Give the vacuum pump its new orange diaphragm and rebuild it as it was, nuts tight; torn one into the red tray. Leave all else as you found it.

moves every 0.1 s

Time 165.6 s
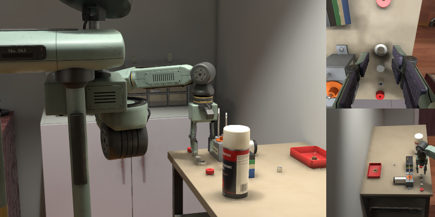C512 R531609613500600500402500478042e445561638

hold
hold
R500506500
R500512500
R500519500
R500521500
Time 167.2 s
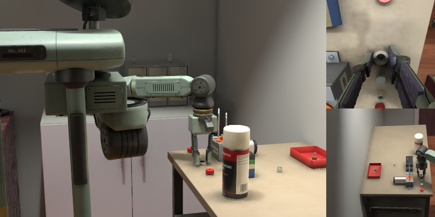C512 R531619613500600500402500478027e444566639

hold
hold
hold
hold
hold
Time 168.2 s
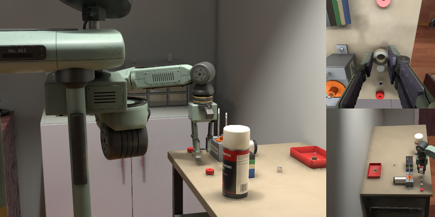C512 R531606613500600500402500478026e445561638

R502451509500500499500
R505464523501500493500e490494495
R508482536503500487500e480511497
R516493541503500486500e486518501
R525499535503500489500
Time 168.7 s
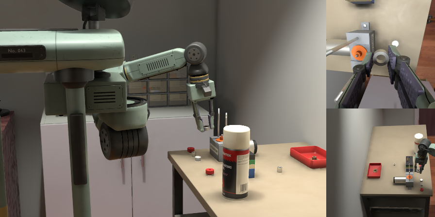C512 R536593628516599503404517479026e440561636

R532501523502500494500
R533502513
R526508506501500499500
R515514503
R506514501
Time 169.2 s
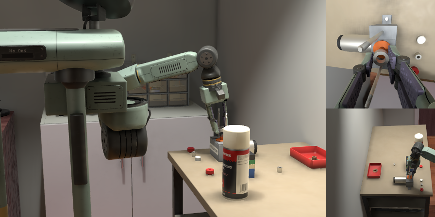C512 R548596634520598504404520479026e449563640

R502510500
hold
hold
hold
R500504500
R500508500
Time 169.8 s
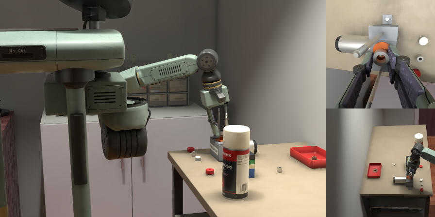C512 R548599634520598504404521479026e449564640

R500508500
R500504500
R501502500
R502502500500500501500
R503502500499500505500
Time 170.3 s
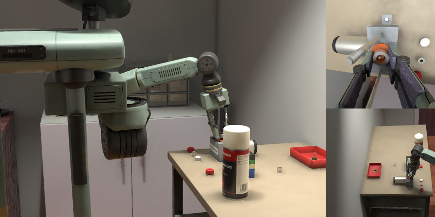C512 R548601634520598504404520479026e450565640

R503503501498500509500
R502504501498500511500
R501504500498500511500
R500505500499500509500
R501506500499500506500
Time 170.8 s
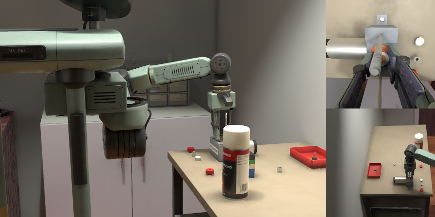C512 R549603634503600501402503479026e460561641

R500504500
hold
R500502500
hold
R500502500500500500516
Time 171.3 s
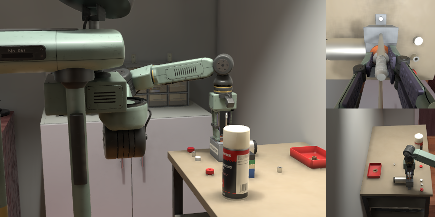C512 R549603634500600500402500479026e461561641

hold
hold
hold
hold
hold
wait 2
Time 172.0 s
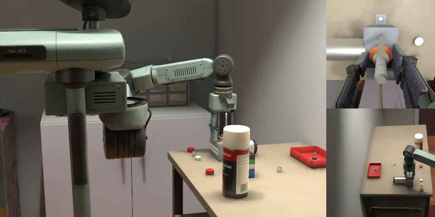C512 R549604634500600500402500479042e461561641

R500500500500500500505
hold
hold
hold
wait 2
R500494500
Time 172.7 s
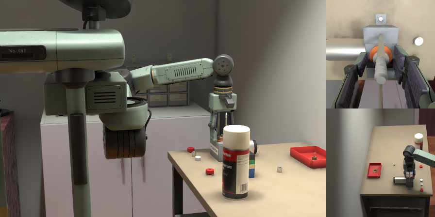C512 R549604634500600500402500479047e461561641

R500486500500500500486
R496476499
R489470497
R472478494
R457492490
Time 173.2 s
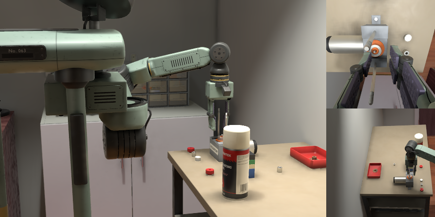C512 R544593633500600501402500479033e457556639

R455504484
R461511480e459499488
R476522485e470493488
R490529493e485499494
R498529498e495508501
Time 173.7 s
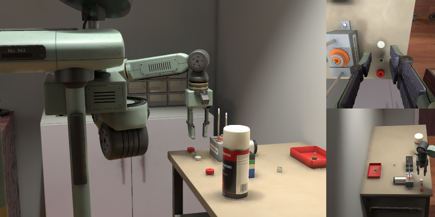C512 R528599626500600501402501479033e440556635

R500524499e498511503
R500516500e499507502
R500510500
R500505500
hold
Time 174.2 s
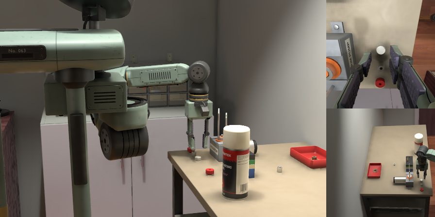C512 R528609625500600500402500479033e439560635

hold
hold
R500506500
R500512500
R500518500
R500521500
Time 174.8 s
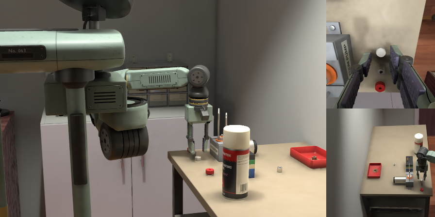C512 R528613625500600500402500479033e439562636

R500517500
R500511500
R500505500
hold
R500500500
R500500500500500500467
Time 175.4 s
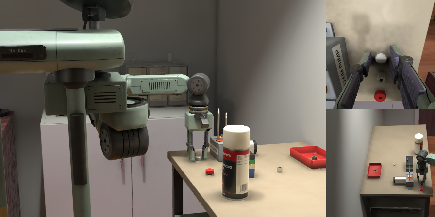C512 R528619625500600500402500479033e439565637

hold
hold
hold
hold
hold
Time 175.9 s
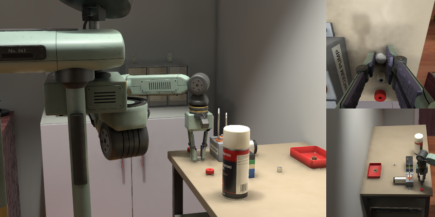C512 R528619625500600500402500479019e439565637

hold
hold
hold
hold
R500495500
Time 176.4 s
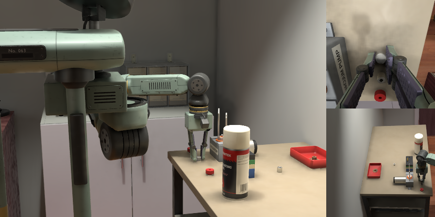C512 R528619625500600500402500479018e439564637

R500489500
R500479500
R500470500
R500460501
R501455502
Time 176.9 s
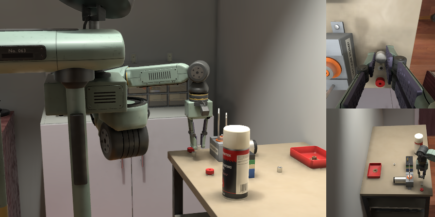C512 R528606626500600500402500479018e439559635

R510460508
R520470514
R530485516
R535496513
R534500509e531494505
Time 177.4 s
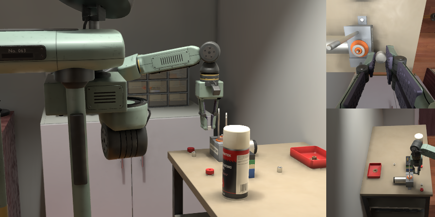C512 R539593632499600500402499479018e452552637

R530501506e527495503
R521505504e518498502
R514509503e512503503
R507510502e505505503
R503508500e501505502
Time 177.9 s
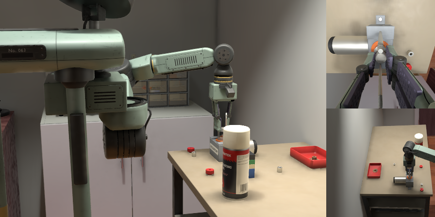C512 R549596634500600500402500479018e461552639

Re499502500
R500501500
hold
hold
R499501500
R499503500
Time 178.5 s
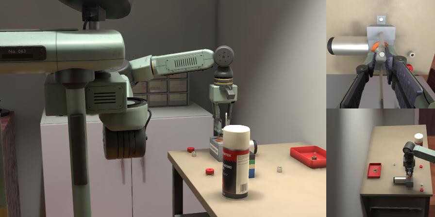C512 R549597634500600500402500479018e461553639

R500505500
R500507500
R500507500
R500506500
hold
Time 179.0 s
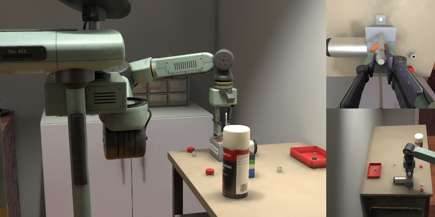C512 R549600634500600500402500479018e460554639

R500502500
hold
hold
R500506500
R500509500
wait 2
R500514500
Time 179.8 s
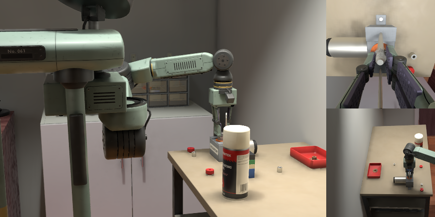C512 R549600634501600501402501479018e460554639

R500518500
R500518500
R500517500
hold
hold
R500509500
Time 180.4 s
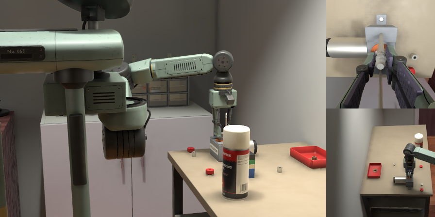C512 R549601634501600501402501479018e460555639

R500503500
R500500500
R500498500
hold
hold
R500498500500500500515
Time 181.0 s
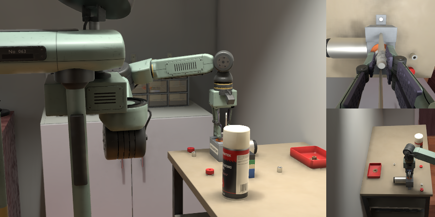C512 R549601634500600500402500479018e460555639

hold
R500498500
hold
hold
hold
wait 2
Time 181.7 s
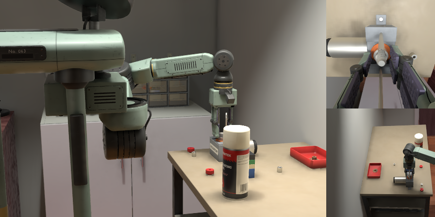C512 R549600634500600500402500479033e460554639

R500494500
R498488500
R490482498
R480480496
R469484494
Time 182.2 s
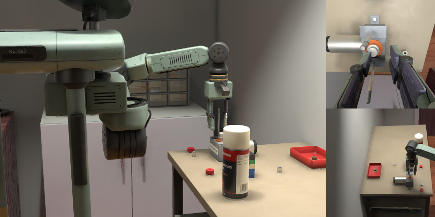C512 R544592633501600501402501479033e457552638

R462491491499500500539
R463494486
R473495479
R498497469e500489496
R522500462e529492505
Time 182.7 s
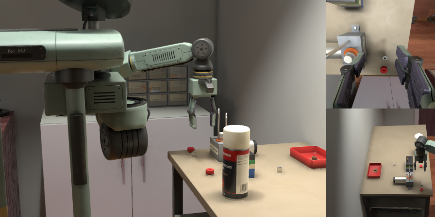C512 R533589621501600500402501478060e444550634

R535501458e547498511
R535501459e547497508
R533500461500500500500e548498506
R530502463e547504505
R528504468
